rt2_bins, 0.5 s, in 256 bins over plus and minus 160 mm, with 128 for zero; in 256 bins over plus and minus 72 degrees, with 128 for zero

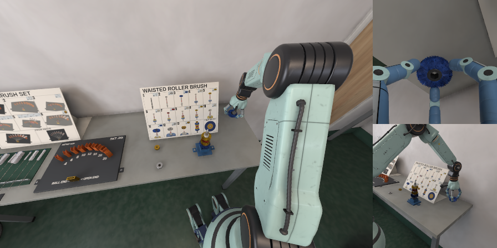R 474 -292 74, 16 -8 -98, 97 21 14, 53, tips 0 -34 146, 29 16 146, -31 18 146. Base. Camera 49 183 634, 60 -22 -77, -35 -94 0

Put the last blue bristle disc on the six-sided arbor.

0 79 165 178 123 99 113 187 128 128 128 128 128 128 128 128 128 128 128 128
